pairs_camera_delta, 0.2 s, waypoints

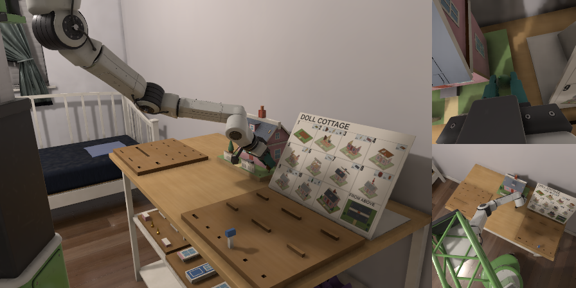R 210 74 1295, 61 58 54, 51 23 -83, 26. Base. Camera 1314, -3 -96 -29

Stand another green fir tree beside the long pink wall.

position x=+0 y=+8 z=+3 grip=-26
